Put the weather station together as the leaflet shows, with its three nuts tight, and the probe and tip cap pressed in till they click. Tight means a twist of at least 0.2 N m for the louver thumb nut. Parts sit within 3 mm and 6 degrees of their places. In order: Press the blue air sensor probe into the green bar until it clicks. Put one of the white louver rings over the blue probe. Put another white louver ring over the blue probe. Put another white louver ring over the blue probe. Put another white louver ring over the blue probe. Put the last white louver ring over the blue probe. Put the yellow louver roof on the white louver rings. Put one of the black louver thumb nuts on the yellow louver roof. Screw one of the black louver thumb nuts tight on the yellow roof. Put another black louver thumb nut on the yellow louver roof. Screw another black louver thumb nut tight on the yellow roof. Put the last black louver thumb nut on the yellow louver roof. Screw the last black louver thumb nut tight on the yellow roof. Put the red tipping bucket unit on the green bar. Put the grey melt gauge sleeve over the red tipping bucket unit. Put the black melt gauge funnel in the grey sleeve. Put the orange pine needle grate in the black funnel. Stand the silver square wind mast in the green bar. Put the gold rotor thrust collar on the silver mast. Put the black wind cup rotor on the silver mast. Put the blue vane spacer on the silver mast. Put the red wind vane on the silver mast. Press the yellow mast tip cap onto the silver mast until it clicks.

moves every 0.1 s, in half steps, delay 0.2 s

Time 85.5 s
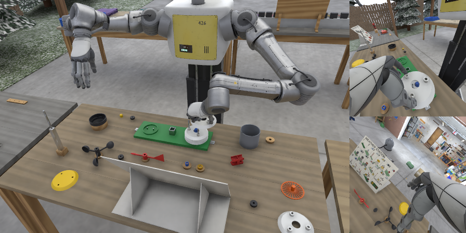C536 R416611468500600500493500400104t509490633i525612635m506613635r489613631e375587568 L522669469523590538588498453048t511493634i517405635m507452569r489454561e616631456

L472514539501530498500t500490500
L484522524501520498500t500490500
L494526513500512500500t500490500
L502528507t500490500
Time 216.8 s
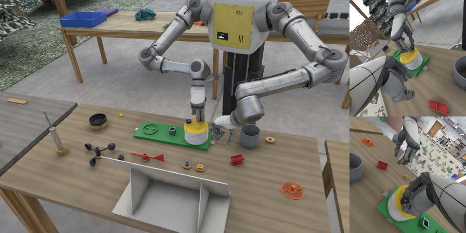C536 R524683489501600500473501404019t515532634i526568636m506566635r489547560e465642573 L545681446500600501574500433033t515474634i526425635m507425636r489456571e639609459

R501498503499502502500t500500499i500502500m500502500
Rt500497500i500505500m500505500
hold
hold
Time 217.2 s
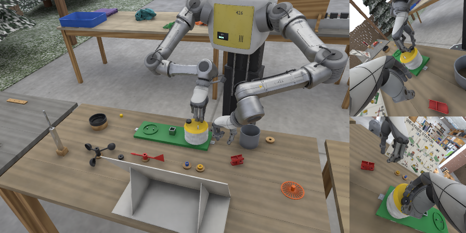C536 R525683489500600500454500411022t515530634i526570636m507567635r489547560e470646570 L545681446500600501574501433033t515474634i526425635m507425636r489456571e639609459

R499498502500454500500t500500501r500498504e457466516
R499500502500408500500t500501500m500501500r500497507
R496498505500390500500r500497507
R496496505501388498500i500499500r500499506e430404521
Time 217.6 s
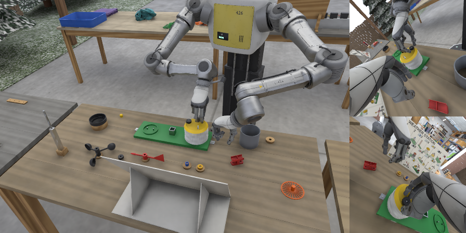C536 R525683489500600500465500406029t515527634i526574636m507572635r489546561e467644571 L545681446500600501574501433033t515474634i526425635m507425636r489456571e639610459

R499496504501386496500r500500504
R499496502499388496500
R498494499499398496500
R496492499499412496500r500500501
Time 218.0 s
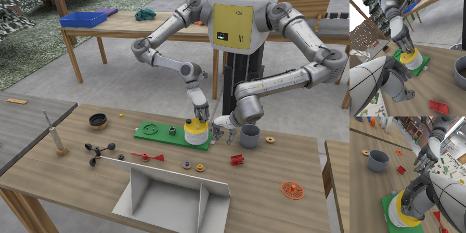C536 R525684489498600501544502410028t515529634i526573636m507572635r489543570e453624574 L545681446500600501574500433033t515474634i526425635m507425636r489456571e639610459

R496492499501416498500e523440449
R500494500501412498500e534516459
R503494503503406497500
R503496505503398497500
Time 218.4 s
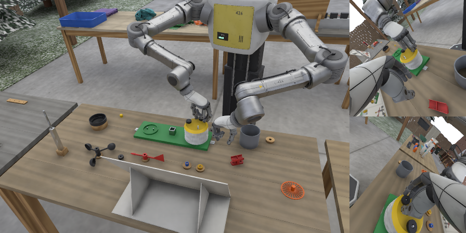C536 R524684488498600499591501458028t515529634i526573636m507573635r489543571e453603565 L545681446500600501574501433033t515474634i526425635m507425636r489456571e639610459

R503496503503390499500t500501500i500497499m500499500
R503498503502388501500t501504500i500493499m500496500
R503496503502388501500e595498420
R503496503502386501500t501504500i499500500m500496500
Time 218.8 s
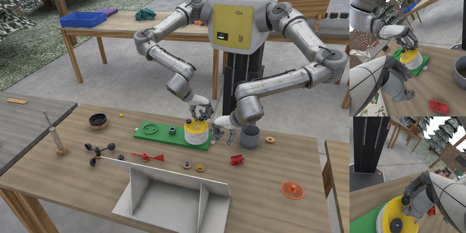C536 R524683489500600499596500529027t515529634i526572636m507572635r489543571e464610554 L545681446500600501574500433033t515474634i526425635m507425636r489456571e639609459

R501496503501396503500t500499500i499499500m500501500
R499498504501468503500t500505499i499496499m500498499r500500499e535496476
R499498504501552503500t501511497i499493498m500496498r500500497
R496498505501600503500t501515496i499492498m500494498
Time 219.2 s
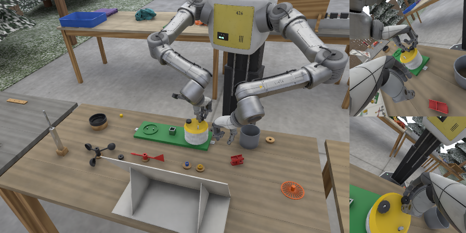C536 R525683489502600500547500588021t515532634i526570635m506569635r489543571e482610540 L545681446500600501574501433033t515474634i526425635m507425636r489456571e639609459

R496498505500614500500t501514496r500500497e419508562
R496498505500614500500t501514496i499491498m500495499r500500497
R498498506498614499500t501514496r500500497e419492575
R498498506498610499500t501513496r500500497
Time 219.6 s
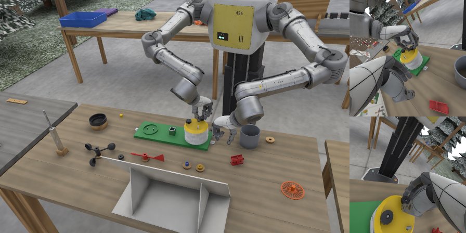C536 R525683488499600500586500551017t516534634i526568635m507567634r489543568e470610548 L544681446500600501574500433033t515474634i526425635m507425636r489456571e639609459

R498498506499604497500t501514496r500501497
R498498506497596497500t501513496i498492497m500496498r500501497e457496553
R502500507497590497500t501513496r500501497e469554564
R504500508497592497500t501512497m500497499e486610569
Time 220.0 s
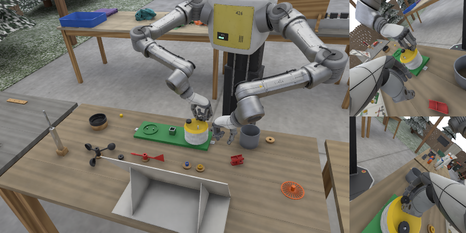C536 R525683488498600501597502474017t516534634i526568636m507566635r489544564e456606562 L545681446500600501574501433033t515474634i526425635m507425636r489456571e639610459

R503498505498602499500t501513496r500501498
R503498503498610499500t501514496i499492498m500496499
R503498503496614501500t501514496r500502499
R504498501496614501500t501510498i499494499m500497499r500501500
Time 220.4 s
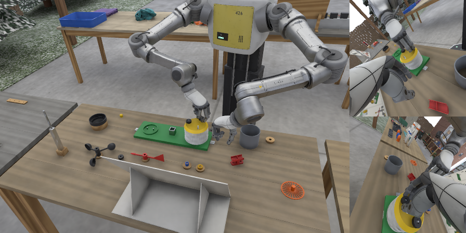C536 R524683489499600502559502419017t516534634i525568635m507566634r489545561e452622575 L544681446500600501574501433033t515474634i526425635m507425636r489456571e639610459

R504498501497614501500t500503499i500498499m500499499r500499500
R504498501499594502500t500500499i500501500m500501500
R504498501499514504500t500500499
R504498501499434502500i500502500m500502500
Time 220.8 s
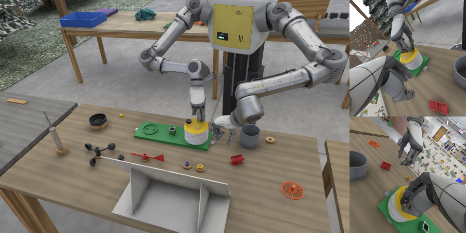C536 R524683489501600500481501402018t516532634i526567636m507566634r489546560e465644575 L545681446500600501574500433033t515474634i526425635m507425636r489456571e639610459

R497498503499396502500t500501500i500502500e422422527
R497498503498388499500t500499500i500504500m500503500
R499496502499386497500t500498500m500503500
R499496502501388496500t500498500
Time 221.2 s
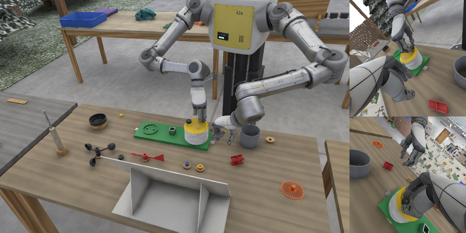C536 R525683489499600501506501400022t515531634i526569635m507568635r489545560e461640576 L545681446500600501574501433033t515474634i526425635m507425636r489456571e639610459

R497494501501396496500r500500503
R496494499501404496500m500501500r500499506
R496494499501406498500m500501501r500499506
R502492501501404498500m500501501r500499506
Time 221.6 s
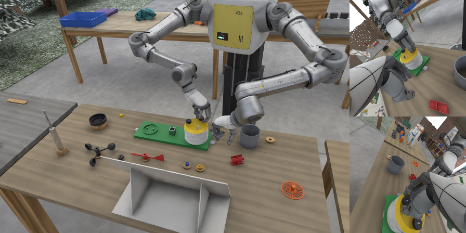C536 R525684489498600501576502435027t515529634i526572635m507571635r489545561e452615571 L545681446500600501574500433033t515474634i526425635m507425636r489456571e639610459

R503492503501398496500r500499505
R503494503503392497500
R503496503503388499500t500502501i500497500m500497500r500500502
R503498503502386501500t501504501i500495500m500495500e594502417
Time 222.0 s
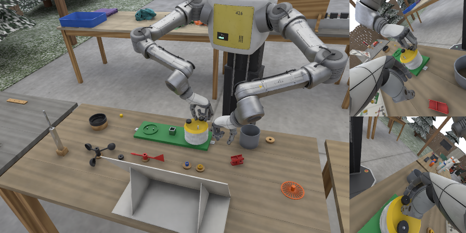C536 R524683489499600499600501499028t515529634i526572635m507573635r489543569e459609560 L545681446500600501574500433033t515474634i526425635m507425636r489456571e639610459

R503498503502386501500t501504500i500495500m500494500
R503496503501386503500t500502500i500499500m500499500
R501496504501408503500t500505499i499497499m500499499r500500499e578490447
R499496504503450503500t501511497i499494498m500497498r500500497
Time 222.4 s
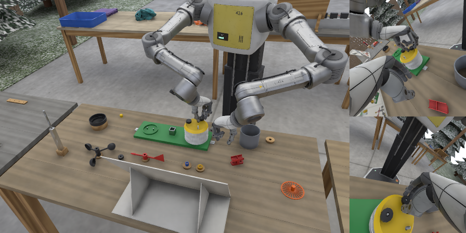C536 R525683488501600499569500572021t515532635i526570636m507568636r489543571e476611544 L545681446500600501574500433033t515474634i526425635m507425636r489456571e639609459

Rt501515495i499492497m500494497
Rt501514495i499493498m500493497r500500497
Rt501515496i499492498m500492497r500500497
R499498504499520502500t501515496r500500497
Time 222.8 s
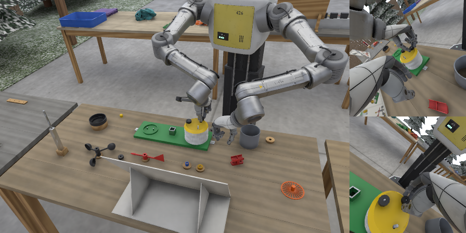C536 R525683488501600501533499594018t516534634i526568635m507568635r489543569e485609538 L545681446500600501574501433033t515474634i526425635m507425636r489456571e639609459

R499498504497562501500t501515496r500500497
R498498506498598499500t501514496r500501497e430510547
R496498505501612498500t501514496r500501497
R499498504501614498500t501514496i498494498m499494498
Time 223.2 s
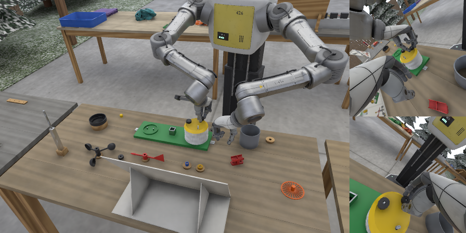C536 R525683488499600500551500586017t516534634i526568635m507567635r489543565e481610541 L545681446500600501574501433033t515474634i526425635m507425636r489456571e639609459

R499498504498614499500t501513496r500501498e417500576
R499498504498612499500t501513496
R499498504497606497500t501513496m500495498r500501499
R499498504497600497500t500513496i499493498r499502499
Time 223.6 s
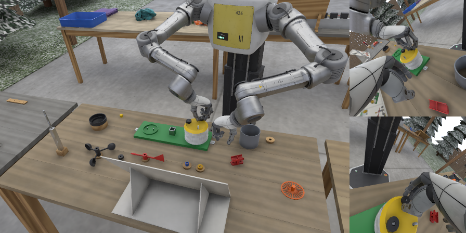C536 R525683489499600501597501522017t516534634i526568635m506567635r489545562e464610554 L545681446500600501574501433033t515474634i526425635m507425636r489456571e639609459

R501498504497594497500t500514496e463520557
R503498503499590497500t500514496i499492498m500494498e481586565
R503498503498596499500t500514496e502628566
R503498503496606499500t500514495i499493498
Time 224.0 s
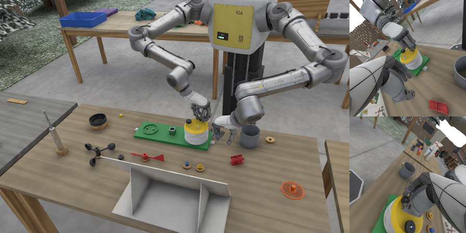C536 R524683489499600501587502451017t516534634i526568635m506567635r489547560e453609567 L545681446500600501574501433033t515474634i526425635m507425636r489456571e639610459

R503498503496612501500t500514495m500495498
R504498501496614501500t500513496i498495498m500496498
R504498499497614501500t500506498i499497499m500498499
R503498499497614501500t500501500i500501500m500500501e591576460
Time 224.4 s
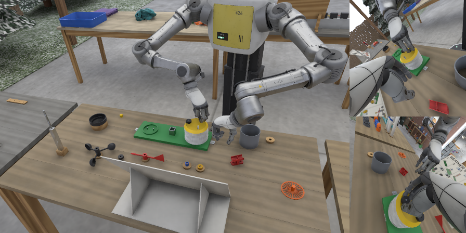C536 R524683489500600501532501405017t516534634i526567635m506566635r488547560e456634578 L545681446500600501574500433033t515474634i526425635m507425636r489456571e639609459

R502496501499558502500t500501500m500501500
R504498501499468504500t500501500i500502500
R501498503499408502500t500501500m500502500
R497498503500390500500t500500499i500502500m500502500e419412522
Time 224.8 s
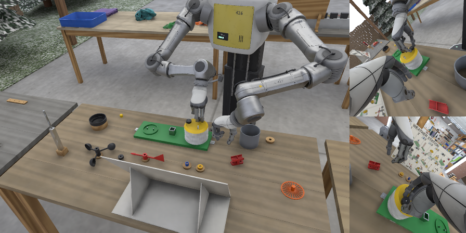C536 R525683489501600500465500406020t515531634i526568635m506567635r488547560e470649574 L545681446500600501574501433033t515474634i526425635m507425636r489456571e639610459

R495496503499386497500t500498499i500503500m500504500
R497496501499386497500t500498500m500503500
R499496502499392497500i500502500m500502500r500499503
R497494501501400496500m500501500r500499505e493388445
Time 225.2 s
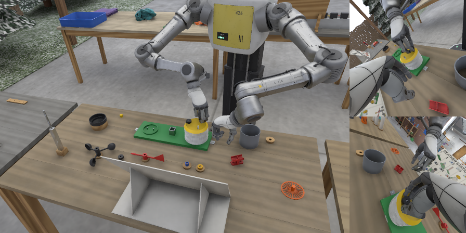C536 R525684489499600501537501407023t515530634i526570635m506570635r488547560e456633577 L544681446500600501574500433033t515474634i526425635m507425636r489456571e639610459

R496494501501404496500m500501500r500499506
R500494500501402498500r501499506
R504492501501400498500r501499505
R505492504503392497500r500498504
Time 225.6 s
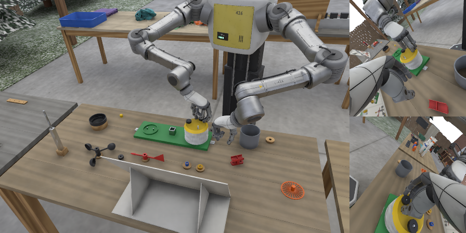C536 R524684489499600500590501457028t515528634i526572635m506572635r488546565e453612568 L545681446500600501574500433033t515474634i526425635m507425636r489456571e639609459

R503496503503388499500t500502500m501499500
R503496503503386499500t501505500i500497500m501496500e590498416
R503496503502386501500t501505500m500496500r500500501
R503496503501386503500t501505500i500497500m500495500
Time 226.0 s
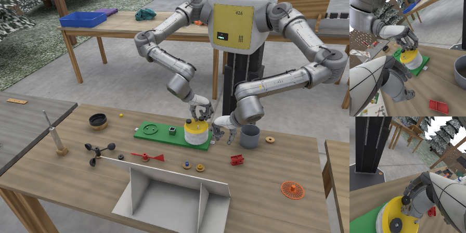C536 R524683489500600499595500531027t515529634i526573635m507572635r489544571e465612554 L545681446500600501574500433033t515474634i526425635m507425636r489456571e639609459

R503496505501402503500i499496500m500501500
R501496504503478503500t500501500i499501501m500500499e530496480
R499498504501560503500t500507498i499498499m500498499r500500499
R496500505500602500500t501513496i499495498m500494498r500500497e432508547
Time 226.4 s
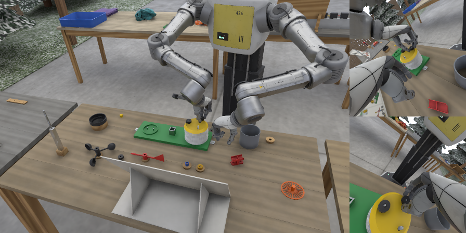C536 R525683489501600499546500589020t516533635i526570635m507568635r489544571e481611541 L545681446500600501574501433033t515474634i526425635m507425636r489456571e639609459

R496500505500612500500t501516495i499493498m499493498
R498498506500614500500t501515495r500500497
R500498506499614497500t501514495i499493498m500494498r500500497e420500577
R500498506499610497500t501514496r500500497
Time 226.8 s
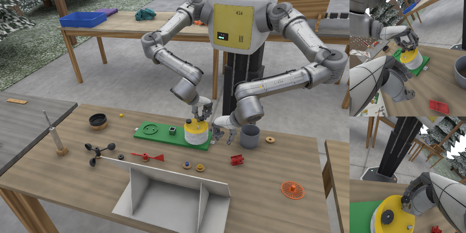C536 R525683488499600500587501549017t516535634i525569635m507567634r489544569e470611549 L544681446500600501574500433033t515474634i526425635m507425636r489456571e639609459

R499498504499606497500t501514496r500501497
R501498504499600497500t501515495r500501497e456516566
R504498508497594497500t501514495r500501497e477582570
R504500506496598499500t501514495r500501497e498624571
